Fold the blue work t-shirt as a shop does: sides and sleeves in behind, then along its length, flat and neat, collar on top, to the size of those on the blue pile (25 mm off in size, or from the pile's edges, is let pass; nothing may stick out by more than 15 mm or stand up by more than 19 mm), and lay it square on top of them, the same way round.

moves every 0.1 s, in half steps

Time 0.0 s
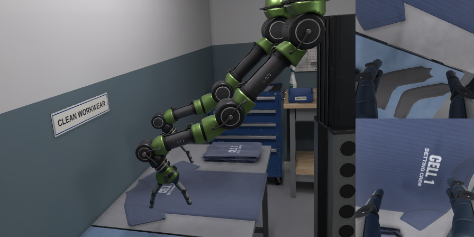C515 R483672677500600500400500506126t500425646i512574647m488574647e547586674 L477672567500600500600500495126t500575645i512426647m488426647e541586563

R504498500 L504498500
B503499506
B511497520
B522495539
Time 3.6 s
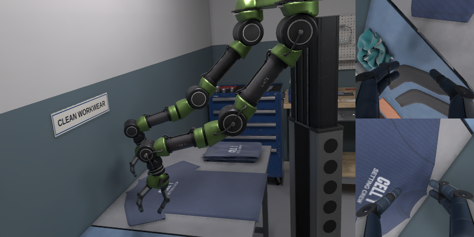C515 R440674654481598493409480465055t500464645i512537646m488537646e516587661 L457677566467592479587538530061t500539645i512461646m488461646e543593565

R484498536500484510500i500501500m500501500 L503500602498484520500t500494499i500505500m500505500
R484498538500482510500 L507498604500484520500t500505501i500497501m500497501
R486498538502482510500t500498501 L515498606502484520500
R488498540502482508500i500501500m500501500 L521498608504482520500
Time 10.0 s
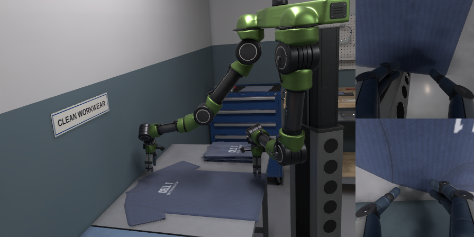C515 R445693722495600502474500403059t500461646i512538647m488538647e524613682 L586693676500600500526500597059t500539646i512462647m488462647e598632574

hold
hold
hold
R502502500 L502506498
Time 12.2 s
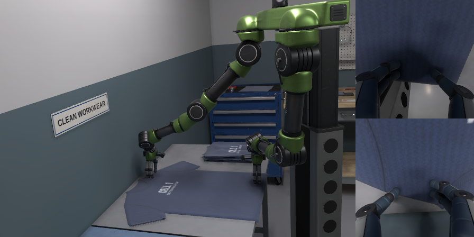C515 R445703721497600501472500404059t500461646i512538646m488538647e516608684 L586704675500600500528500596060t500539646i512462647m488462647e598634575

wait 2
Ri500501500 Lt500501500
hold
Rt500503499i500498500m500498500 Lt500497500i500503500m500503500
Rt500509499i500493500m500493500 Lt500490498i500507499m500507499
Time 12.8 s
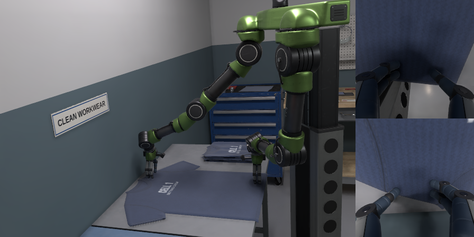C515 R445704721497600501472500404059t500461646i512538646m488538647e515607685 L586704675500600500528501596059t500538646i512462647m488462647e598634575

Rt500514497i500489499m500489498 Lt500484497i500512498m500512498
Rt500513498i500489499m500489499 Lt500485497i500512498m500512498
Rt500510498i500490499m500491499 L502504498t500490498i500510499m500510499
Rt500504500i500494500 Lt500496500i500506500m500506500
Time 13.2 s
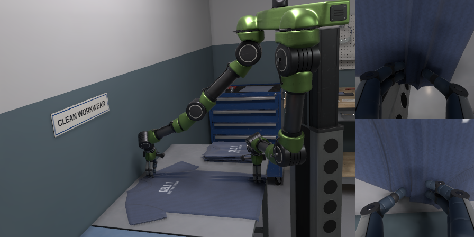C515 R444704721497600500472500404035t500475643i512528645m488527645e515607685 L586704675500600499528501596032t500523643i512473645m488473645e598634575

Ri500497500 Lt500500501i500503501m500503501
Rt500496502i500502501m500502501 Lt500505502i500498501m500498501
Rt500492502i500505501m500505501 Lt500509502i500494501m500494501
Rt500491502i500506502m500506501 Lt500510502i500493501m500493501
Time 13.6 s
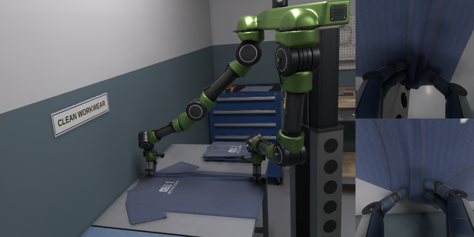C515 R444704721497600501472500404035t500474644i512526645m488526646e515607685 L586704675500600500528500596033t500525644i512474645m488474645e598634575

Rt500492501i500506501m500506501 Lt500509502i500493502m500493502
R506500498500500498500t500494501i500506501m500506501 Lt500508501i500494501m500494501
Rt500495501i500506501 Lt500506501i500495501m500495501
hold
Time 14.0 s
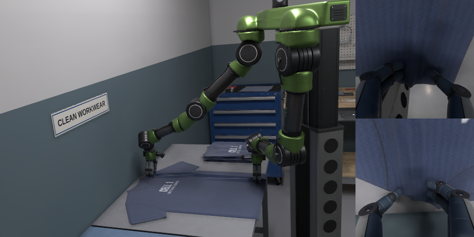C515 R445704721497600501472500404047t500467645i512531646m488531647e515607685 L586704676500600500528500596047t500533645i512469646m488469646e598634575

Rt500498500 Li500497501
Rt500502500i500499501m500498500 Lt500498501i500501501m500501501
Rt500509498i500494499m500494499 Lt500491498i500506499m500506499
Rt500519495i500487497m500486497 Lt500481495i500514497m500514497
Rt500525492i500481495m500481495 Lt500475492i500520495m500520495
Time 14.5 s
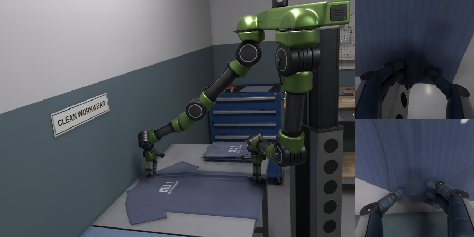C515 R445704721497600501472500404043t500470645i512530646m488530646e515607685 L586704676500600500528500596043t500530645i512470646m488470646e598634575

Rt500517495i500486497m500486497 Lt500484495i500514497m500514497
Rt500505500i500493500m500493500 Lt500495500i500507500m500507500
Rt500497503m500499502 Lt500502503
Rt500495503i500501502m500501502 Lt500504504i500499502m500499502
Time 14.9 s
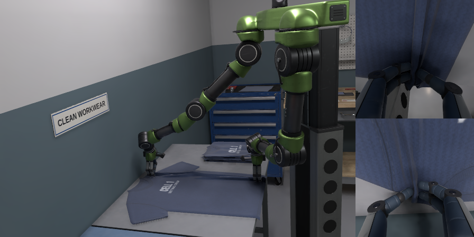C515 R445704721498600501472500404010t500487641i512515644m488515644e515607685 L586704675500600500528500596011t500513641i512485644m488485644e598634575

Rt500492503i500505502m500506502 Lt500508503i500495502m500494502
Rt500488503i500510502m500510502 Lt500512503i500490502m500489502
Rt500488503i500511502m500511502 Lt500513502i500488502m500488502
Rt500490502i500511502m500511501 Lt500512502i500489502m500489502
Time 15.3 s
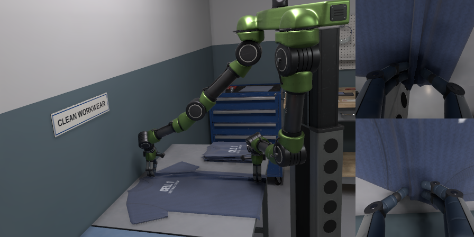C515 R445704721498600501472500404028t500477645i512521645m488522646e515607685 L586704676500600500528500596027t500523644i512479646m488478645e598634575

Rt500493501i500509502m500509501 Lt500509501i500491501m500491501
Rt500494500i500507501 Lt500507501i500493501m500493501
Rt500496501i500506501m500504501 Lt500505501i500494501m500494501
Rt500503500i500499500m500498500 Lt500498500i500501500m500501500
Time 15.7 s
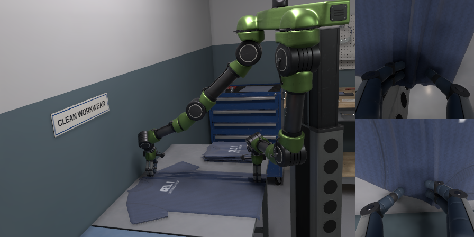C515 R445704721498600501472500404041t500470645i512528646m488529647e515607685 L586704676500600500528500596042t500531645i512472646m488471646e598634575

R504502498t500513497i500491498m500491498 Lt500486496i500511498m500511498
Rt500523492i500483495m500483495 Lt500474491i500520495m500520495
Rt500524491i500481495m500481495 Lt500471488i500523493m500523493
Rt500513495i500488497m500488497 Lt500482493i500516495m500516495
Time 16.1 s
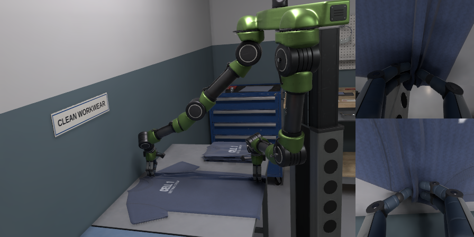C515 R445704721498600501472500404008t500489640i512515643m488515643e515607685 L586704675500600499528501596005t500509638i512487643m488487642e598634575

Rt500501502i500496501m500497501 Lt500495500i500507499m500507499
Rt500496504i500500502 Lt500500503i500504501m500503501
Rt500494504i500503502m500503502 Lt500504504i500500502m500499502
Rt500490504i500508503m500507503 Lt500511504i500493502m500493502
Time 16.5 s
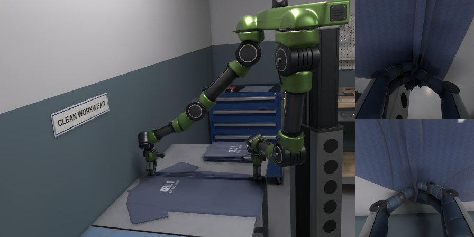C515 R445704721498600501472500404004t500490641i512511644m488512644e515607685 L586704675500600500528500596002t500508640i512489644m488489643e598634575

Rt500487504i500511503m500510503 Lt500515505i500489503m500488503
Rt500488503i500511502m500510502 Lt500514504i500488503m500488503
Rt500490502i500510502m500509502 Lt500511503i500489502m500489502
Rt500493501i500508501m500507501 Lt500508502i500491502m500491502
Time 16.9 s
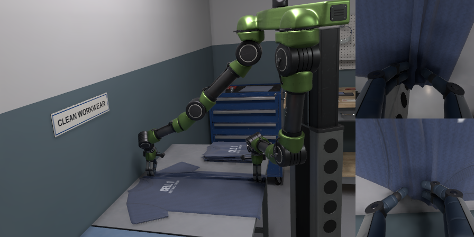C515 R445704721498600501472500404027t500477645i512521646m488522646e515607685 L586704676500600500528500596026t500523645i512480646m488479646e598634575

Rt500494501i500506501 Lt500506501i500492501
Rt500498500i500503501m500501500 Lt500502501i500497501m500497501
Rt500508498i500494499m500494499 Lt500493498i500505499m500505499
Rt500518494i500487497m500486496 Lt500483495i500513497m500512497
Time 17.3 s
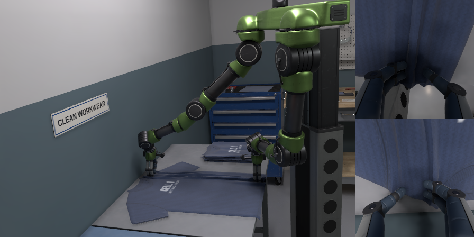C515 R445703721498600501472500404033t500474646i512525646m488524647e515607685 L586704676500600500528500596033t500526646i512475647m488475647e598634575

Rt500526489i500480493m500480493 Lt500476490i500519494m500518494
Rt500520491i500483494m500483494 Lt500482492m500515495
Rt500508498i500492498m500492498 Lt500493498i500508498m500507498
Rt500500502i500499501m500498501 Lt500501502i500502500m500501501
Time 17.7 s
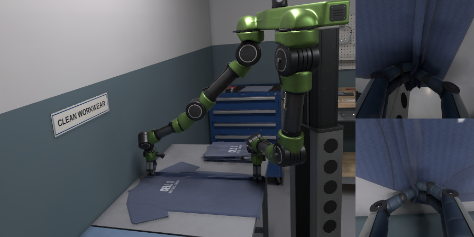C515 R445704721498600501472500404000t500493639i512510642m488509642e515607685 L586704675500600499528501596002t500508640i512489643m488489643e598634575

Rt500499502i500500501m500499501 Lt500501502i500501501
Rt500495503i500503502m500503502 Lt500505503i500498502m500498502
Rt500492504i500505502m500506502 Lt500506503i500496502m500496502
Rt500491504i500506503m500507503 Lt500502502i500499501m500499501
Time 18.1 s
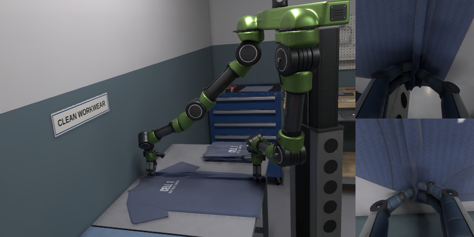C515 R445704721498600501472500404006t500489643i512512644m488511645e515607685 L586704675500600500528500596008t500512643i512488645m488487645e598634575

Rt500497502i500503502m500502501 Lt500495499i500503500m500503500
Rt500504499i500497500m500496499 Lt500489496i500508498m500508498
Rt500511496i500492498m500491497
Rt500512495i500491497m500490497
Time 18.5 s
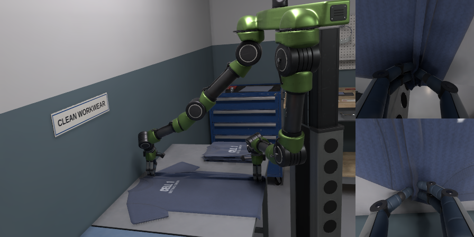C515 R445704721498600501472500404008t500487644i512513645m488512645e515607685 L586704675500600500528500596002t500509642i512489645m488490645e598634575

Rt500515493i500488495m500488495 Lt500493497i500507498m500506498
Rt500511495i500491497m500490497
Rt500517491i500486494m500486494 Lt500486493i500512495m500512495
Rm500485494 Lt500481489i500517492m500516492
Rt500522487i500482491m500481491 Lt500477486i500520490m500519491
Rt500523486i500482491m500481490 Lt500477486i500520490m500519491
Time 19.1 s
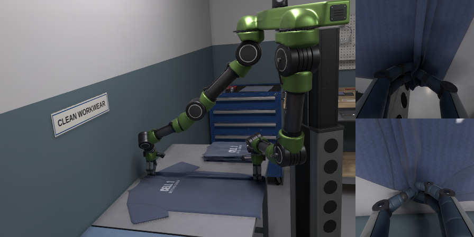C515 R445704721498600501472500404000t500493642i512507644m488507644e515607685 L586704675500600500528500596000t500507642i512491644m488491644e598634575

Ri500482491m500481490 Lm500519491
hold
hold
Li500520490
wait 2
R500492494500500502500 L500494494
R498486488 L500488488
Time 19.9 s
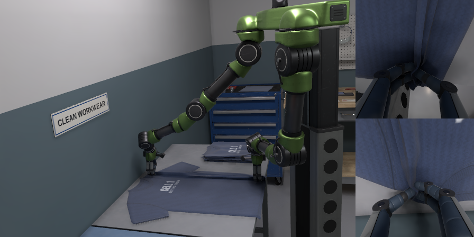C515 R445704721498600501472500404000t500493642i512507644m488507644e515607685 L586704675500600500528500596000t500507642i512491644m488492644e598634575

R496478482498500502500i500482491 L498480482
R494472478496500504500 L496476478498500500500
R494468476496500504500 L494472474
R494468474496500504500 L494468474498500502500t500477486
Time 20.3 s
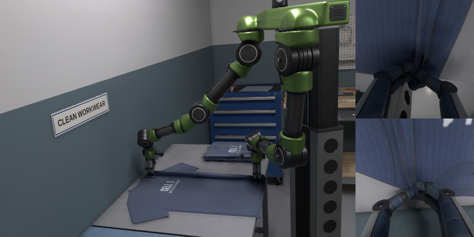C515 R444700718496600499472498404000t500493642i512507644m488507644e519611683 L585700672500600499528501596000t500507642i512491644m488492644e598634572

R492464472496500504500 L494466470496500502500
R492464470494500504500 L494464470
R492460468494500504500 L492464468
R492460468494500504500 L494464468496500502500
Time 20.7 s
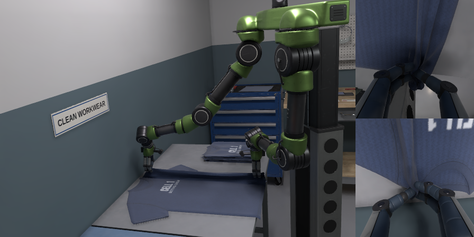C515 R442694713494600496472495404000t500493642i512507644m488507644e522613681 L583695667499600498528503596000t500507642i512491644m488492644e599635568

R492460468494498506500 L494464468
R490462470 L494462468496500502500
R492464470496500504500 L494464468
R492464470496500504500 L494466470
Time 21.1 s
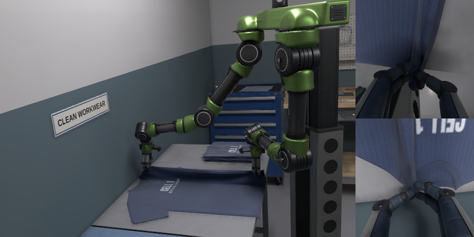C515 R440689708491599494473492404000t500493642i512507644m488507644e524616679 L582689662498600496528504596000t500507642i512491644m488492644e600635564

R492466472496500504500 L494468472498500500500
R494468476496500504500 L494470474496500500500
R494472478496500504500 L496474476
R496476482 L498478480
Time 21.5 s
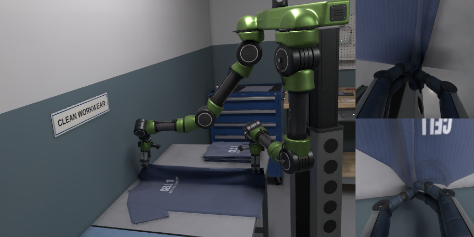C515 R439684705489599492473489404000t500493642i512507644m488507644e525616678 L581684658499600494528506596000t500507642i512491644m488492644e600635562

R498484486 L500484486498500502500
R500490492498500500500
hold
hold
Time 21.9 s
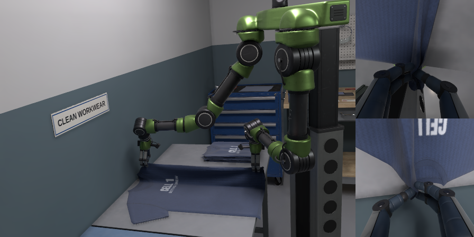C515 R438683703489599491473488404000t500493642i512507644m488507644e525616677 L581683657498600494528506596000t500507642i512491644m488492644e601635561

hold
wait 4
R500492492500500502500 L500494492
R498484486498500502500 L498486486
R496478478498500504500 L496480478
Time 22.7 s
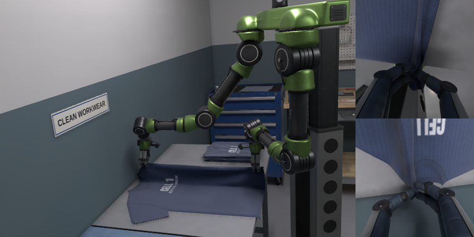C515 R438682702488599490473487404000t500493642i512507644m488507644e525617677 L580682656498600494528507596000t500507642i512491644m488492644e601635561

R496474474496498504500 L494476474498500500500
R494470470 L492472470
R492468468496498504500 L492468468496500502500
R490464466496500504500 L492466466
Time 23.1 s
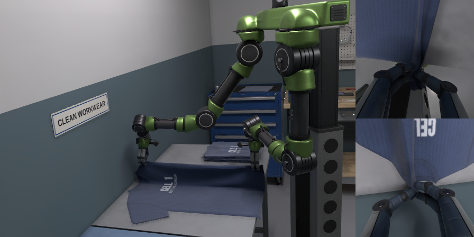C515 R436677698486598488474485404000t500493642i512507644m488507644e525617676 L579677652498600493528508596000t500507642i512491644m488492644e601635558

R490464464494500504500 L492464464496500502500
R490460462494500504500 L490464462
R490460460494498504500 L490462460496500500500
R490458460494498506500 L490460460
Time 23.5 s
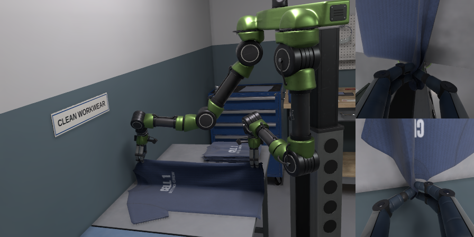C515 R435672693484598486475482405000t500494642i512507644m488507644e525617674 L577672646497600491528509596000t500507642i512491644m488492644e602635555

R490458458 L490458458496500502500
R488456458494500506500 L490458456496500502500
R488456456494500504500 L490458456496500502500
R488454456494500506500 L488458456496500502500
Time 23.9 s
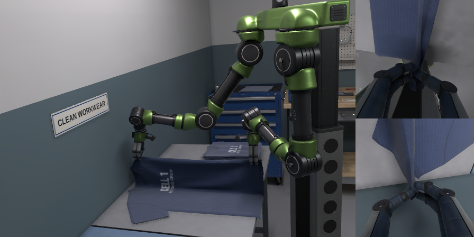C515 R432665685482597482476478405000t500494642i512507644m488507644e524617672 L575665639496599490527511596000t500507642i512491644m488492644e604635553

R488456456494498506500 L488456456496500502500
R488456456494498506500 L488458456
R488456458494498504500 L490458456496500502500
R488456458494500504500 L490458458496500500500m500519490
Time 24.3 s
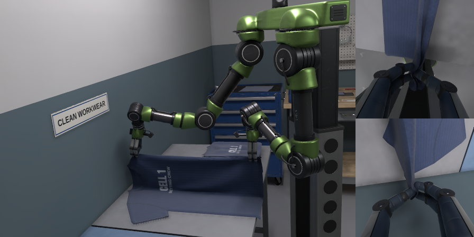C515 R430658678479596479477474406000t500494642i512507644m488507644e523616670 L572658632496599488527513595000t500506642i512491644m488492644e605635551

R488458460494500504500 L490458458494500502500
R488460460494500506500 L490460460
R490460462494498506500 L490462462
R492462464 L492464464496500500500
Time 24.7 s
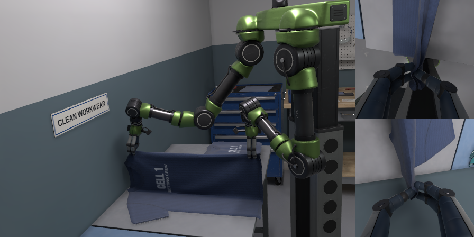C515 R428652672476594476478471407000t500494642i512507644m488507644e522615669 L570652626495599486527515595000t500506642i512491644m488492644e606634550

R492464466496498504500 L492466466
R492466468496500504500 L494470468496500500500
R492470470496500504500 L492472470
R492472474496500504500 L494474472496500502500
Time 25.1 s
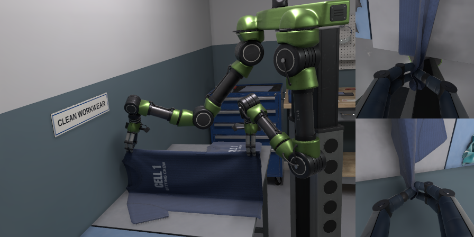C515 R427648668475593474479469407000t500494642i512507644m488507644e520614667 L569648621495599485527516595000t500506642i512491644m488492644e606634551

R494476476 L496476476
L498484484
R500490490
L502496496
